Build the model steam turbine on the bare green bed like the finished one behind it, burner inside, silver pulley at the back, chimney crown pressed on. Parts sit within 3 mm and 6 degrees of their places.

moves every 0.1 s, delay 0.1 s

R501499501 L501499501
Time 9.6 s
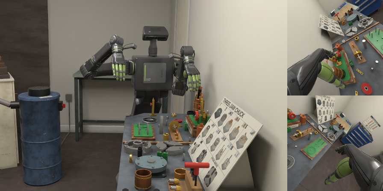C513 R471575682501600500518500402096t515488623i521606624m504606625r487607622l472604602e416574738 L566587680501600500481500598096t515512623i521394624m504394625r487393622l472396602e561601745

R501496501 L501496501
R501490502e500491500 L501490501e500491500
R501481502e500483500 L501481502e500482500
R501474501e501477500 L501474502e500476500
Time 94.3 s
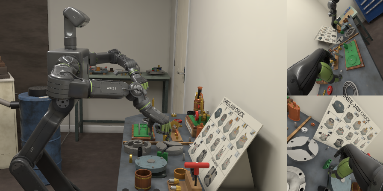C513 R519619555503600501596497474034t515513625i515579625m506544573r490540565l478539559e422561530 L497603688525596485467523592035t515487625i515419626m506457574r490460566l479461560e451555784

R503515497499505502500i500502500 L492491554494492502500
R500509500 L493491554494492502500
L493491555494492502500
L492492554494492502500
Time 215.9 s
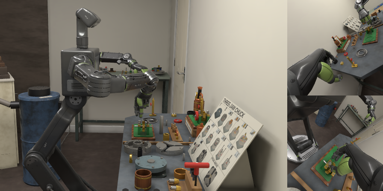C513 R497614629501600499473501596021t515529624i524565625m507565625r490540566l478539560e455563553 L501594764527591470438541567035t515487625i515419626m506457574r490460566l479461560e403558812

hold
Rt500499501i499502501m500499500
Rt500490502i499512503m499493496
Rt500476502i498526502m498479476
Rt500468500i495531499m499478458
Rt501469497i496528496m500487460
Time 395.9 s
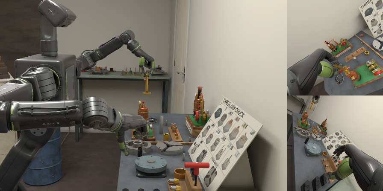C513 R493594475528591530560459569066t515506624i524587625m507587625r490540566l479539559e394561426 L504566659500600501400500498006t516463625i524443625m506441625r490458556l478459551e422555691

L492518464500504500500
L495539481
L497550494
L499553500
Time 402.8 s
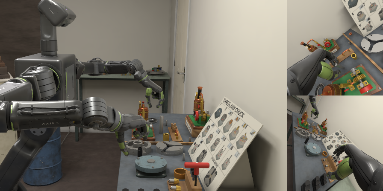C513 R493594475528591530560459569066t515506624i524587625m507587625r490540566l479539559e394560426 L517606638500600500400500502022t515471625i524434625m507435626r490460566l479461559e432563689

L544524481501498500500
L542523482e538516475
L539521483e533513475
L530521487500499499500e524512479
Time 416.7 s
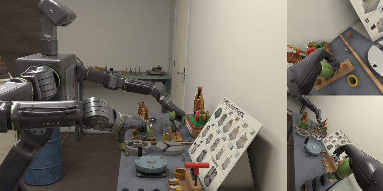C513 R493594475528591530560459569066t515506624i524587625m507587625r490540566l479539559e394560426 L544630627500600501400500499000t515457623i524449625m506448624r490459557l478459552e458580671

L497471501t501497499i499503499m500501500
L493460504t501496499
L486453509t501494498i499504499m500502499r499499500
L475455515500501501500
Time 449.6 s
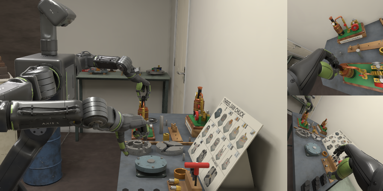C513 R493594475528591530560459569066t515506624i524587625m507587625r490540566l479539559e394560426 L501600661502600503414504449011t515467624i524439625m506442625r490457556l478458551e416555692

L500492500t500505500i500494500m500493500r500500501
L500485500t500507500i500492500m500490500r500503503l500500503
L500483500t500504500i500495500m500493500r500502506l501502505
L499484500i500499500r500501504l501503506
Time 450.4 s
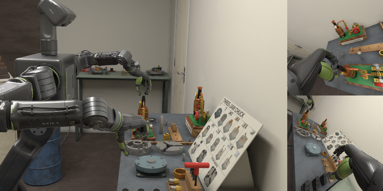C513 R493594475528591530560459569066t515506624i524587625m507587625r490540566l479539559e394560426 L501592661502600503414503449027t515474624i524432625m506432625r490460562l478460557e417554692

Lr500500502
Lr500500502
Lr500500502
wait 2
L501488500t500508500i500492500m500493500
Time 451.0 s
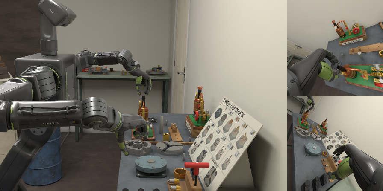C513 R493594475528591530560459569066t515506624i524587625m507587625r490540566l479539559e394560426 L501592661502600503414503449027t515474624i524432625m507432625r490460566l479461560e417554692

L505479498500501500500
L520487492500505500500
L536503487500508500500i500498500e530486493
L545514484500509500500
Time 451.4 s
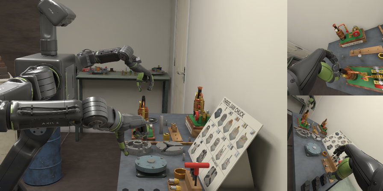C513 R493594475528591530560459569066t515506624i524587625m507587625r490540566l479539559e394560426 L504587660502600503413503451041t515481624i524425625m507425625r490460566l479461560e421552691

L547517483500510500500
L545520480500510500500
L543520478499510500500
L542520476499510499500
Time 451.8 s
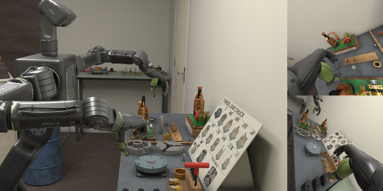C513 R493594475528591530560459569066t515506624i524587625m507587625r490540566l479539559e394560426 L524594653501600503407502464042t515482624i524425625m507425625r490460566l479461560e437547687

L541521474500511499500e538498479
L539521472500511500500e537499477
L538520471500510500500e536504475
L537521469499510499500e536507472
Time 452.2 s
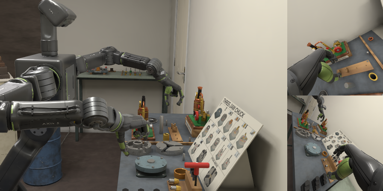C513 R493594475528591530560459569066t515506624i524587625m507587625r490540566l479539559e394560426 L542603642501600502402501479042t515482624i524425625m507425625r490460566l479461560e454546678

L535521467499511499500
L533520466500511500500
L532520465500510500500
L531521462500510499500
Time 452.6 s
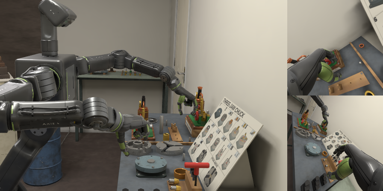C513 R493594475528591530560459569066t515506624i524587625m507587625r490540566l479539559e394560426 L558612629500600501400500495042t515482624i524425625m507425625r490460566l479461560e469549666

L529521461499510499500
L526521460499510500500
L524520459500510500500e522519452
L521519461500509500500e517517451
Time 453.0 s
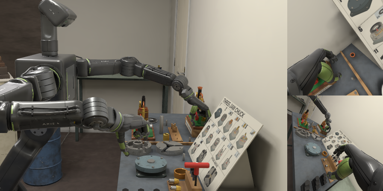C513 R493594475528591530560459569066t515506624i524587625m507587625r490540566l479539559e394560426 L572621612500600501400500510042t515482624i524425625m507425625r490460566l479461560e481557649

L519517465500508499500
L514517474500506499500
L508517482500504499500
L503514492500502500500
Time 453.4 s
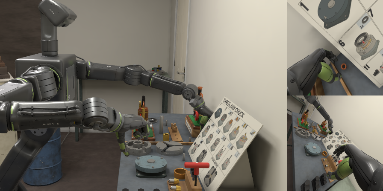C513 R493594475528591530560459569066t515506624i524587625m507587625r490540566l479539559e394560426 L580629597499600501402499522042t515482624i524425625m507425625r490460566l479461560e487565629

L500511499
hold
hold
L499498501
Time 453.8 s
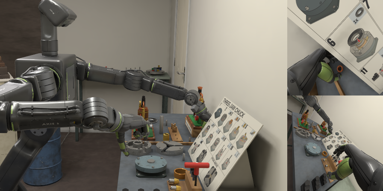C513 R493594475528591530560459569066t515506624i524587625m507587625r490540566l479539559e394560426 L582635595499600501403499523042t515482624i524425625m507425625r490460566l479461560e488569622

hold
hold
hold
L498499501
hold
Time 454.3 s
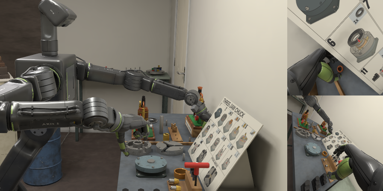C513 R493594475528591530560459569066t515506624i524587625m507587625r490540566l479539559e394560426 L582635595499600501403499523042t515482624i524425625m507425625r490460566l479461560e488569622

L498502501
L497509502499500499500
L497515502
L498516502
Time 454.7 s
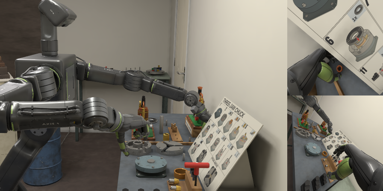C513 R493594475528591530560459569066t515506624i524587625m507587625r490540566l479539559e394560426 L581636595500600501403500524042t515482624i524425625m507425625r490460566l479461560e488570623

L498512501
L498508501
L498504501
Lt500499500
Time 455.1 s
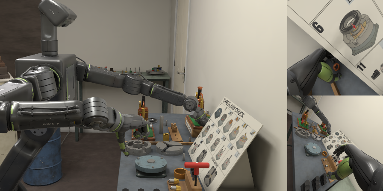C513 R493594475528591530560459569066t515506624i524587625m507587625r490540566l479539559e394560426 L581642595500600500403500523042t515482624i524425625m507425625r490460566l479461560e487574620

L498504501
hold
Lt501499500m499500500
Lt501499501
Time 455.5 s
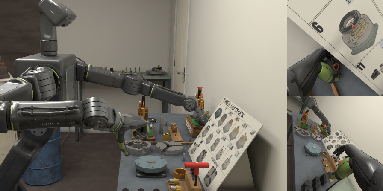C513 R493594475528591530560459569066t515506624i524587625m507587625r490540566l479539559e394560426 L581642595500600500403500523042t514482624i524425625m506425625r490460566l479461560e487574620

hold
hold
L498502501
L498500501t502500500m501500500
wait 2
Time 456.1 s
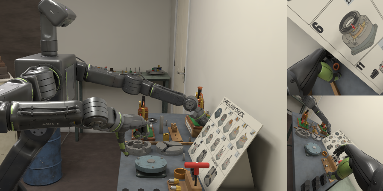C513 R493594475528591530560459569066t515506624i524587625m507587625r490540566l479539559e394560426 L581642595500600500403500524041t514480625i524425625m506425625r490460566l479461560e487574620

hold
Lt501501500
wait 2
Lt500495500i500504500m500505500
hold
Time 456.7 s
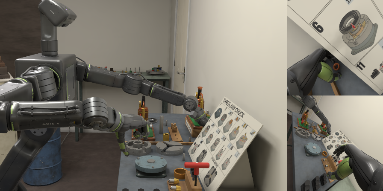C513 R493594475528591530560459569066t515506624i524587625m507587625r490540566l479539559e394560426 L581642596500600500403500524041t515481624i524425625m507425625r490460566l479461560e487574621

Li500504500m500505500
Lt500495500i500504500m500505500
Lt500495500i500504500m500505500
Lt500495500i500504500m500505500
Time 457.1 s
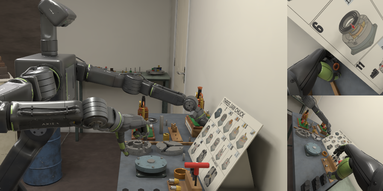C513 R493594475528591530560459569066t515506624i524587625m507587625r490540566l479539559e394560426 L581642595500600500403500524033t515478625i524430625m507431625r490460566l479461560e487574621

Lt500494500i500504500m500505500
Lt500493499i500504500m500505500
Lt500493499i500504500m500505500
Lt500497499i500504500m500500499
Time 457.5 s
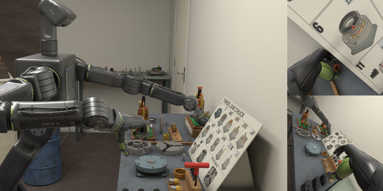C513 R493594475528591530560459569066t515506624i524587625m507587625r490540566l479539559e394560426 L581641595500600500403500524024t515475625i524435625m507436626r490460566l479461560e487574621

Li500505500m500500499
Lt500496499i500501500m500503499
Lt501491498i499501499m499506499r500500499l500500498
Lt501488498i499502499r500500497
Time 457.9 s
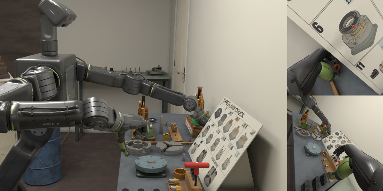C513 R493594475528591530560459569066t515506624i524587625m507587625r490540566l479539559e394560426 L581642595500600500403500523023t515475625i524437626m507437625r490460566l479461560e487574621

Li499503499l501500497
Lr500500497l501499497
Lm500505498r500500497
Ll501500498
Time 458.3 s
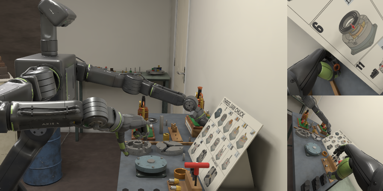C513 R493594475528591530560459569066t515506624i524587625m507587625r490540566l479539559e394560426 L581642595500600500403500524021t515473625i523437625m506438626r490460563l479461557e487574621

Lr500500497l500500498
L499494501
L497483502r500499497l500500498
L492473507
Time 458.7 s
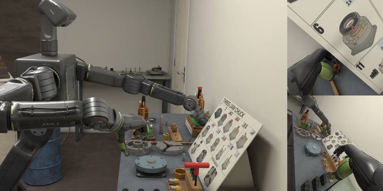C513 R493594475528591530560459569066t515506624i524587625m507587625r490540566l479539559e394560426 L581640595500600500403500524021t515473625i523437625m506438626r490460559l479460554e487573622

L482472516t500491498i500504499r500499498l500499498e494474546
L473473524e489472553
L467475529e483474554
L464476531r499499499l500499499e478477552
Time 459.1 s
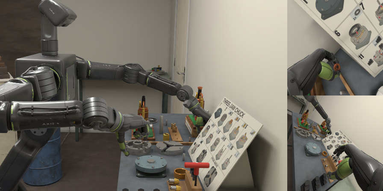C513 R493594475528591530560459569066t515506624i524587625m507587625r490540566l479539559e394560426 L573629602501600501403500523021t515473625i524437625m506438626r490459557l478459552e484563640

L463477532
L463476532
L463477533r500498499
L463476533
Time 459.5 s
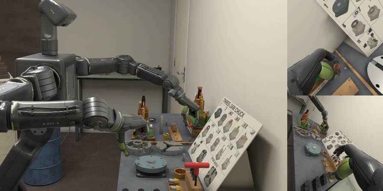C513 R493594475528591530560459569066t515506624i524587625m507587625r490540566l479539559e394560426 L557620615501600500403501523021t515473625i524437625m506438626r490458556l478458551e473554661

L463476533500501500500
L464476533
L464476533e461492529
L464476533e461493525
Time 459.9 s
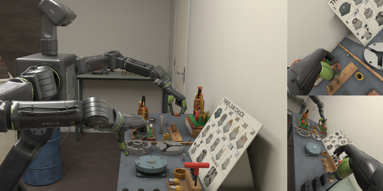C513 R493594475528591530560459569066t515506624i524587625m507587625r490540566l479539559e394560426 L541610629501600500403501524021t515473625i524437625m506438626r490457556l478458551e457551676

L463476533e457497524
L464477533e457502521
L464476533e456503518
L464477533
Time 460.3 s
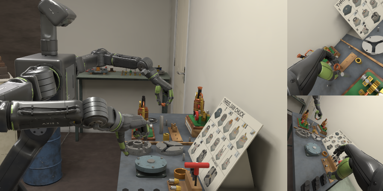C513 R493594475528591530560459569066t515506624i524587625m507587625r490540566l479539559e394560426 L525600642501600500403501524021t515473625i524437625m506438626r490457556l478458551e439550687

L463476533
L464476532
L467478529
L472484525t499491497
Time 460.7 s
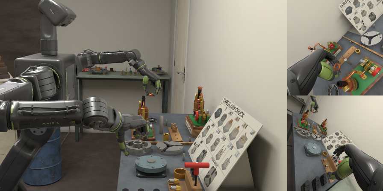C513 R493594475528591530560459569066t515506624i524587625m507587625r490540566l479539559e394560426 L509591655501600500403501524021t515473625i524437625m506438626r490457556l478458551e420553692

L480496519
L487507512
L494511505
L499509501
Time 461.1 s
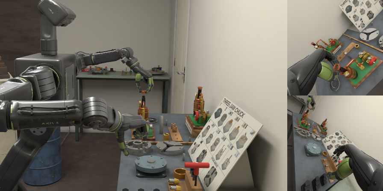C513 R493594475528591530560459569066t515506624i524587625m507587625r490540566l479539559e394560426 L501591662501600500403501524021t514473624i524437625m506438626r490457556l478458551e409556692

L501505500
hold
hold
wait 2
L500502500499500499500
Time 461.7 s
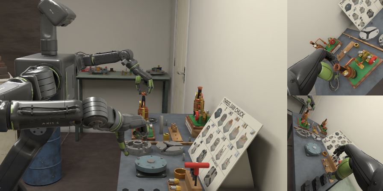C513 R493594475528591530560459569066t515506624i524587625m507587625r490540566l479539559e394560426 L502593662501600500403501524021t514473624i524437625m506438626r490457556l478458551e408556692

L499504500t501491498i499504498
L499505500500500499500
L500505500
L500504499
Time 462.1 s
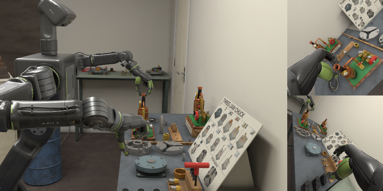C513 R493594475528591530560459569066t515506624i524587625m507587625r490540566l479539559e394560426 L501594662502600499403502524021t514473624i524437625m506438626r490457556l478458551e407557692

L500503500
L500501500
hold
hold
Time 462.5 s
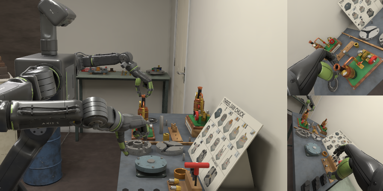C513 R493594475528591530560459569066t515506624i524587625m507587625r490540566l479539559e394560426 L501596662502600499403502524021t514473624i524437625m506438626r490457556l478458551e407557692

hold
hold
Lt500495499i499502500m500503499
L500500500t500499500i500501500m500501500
Lt500502500i500498500m500498500
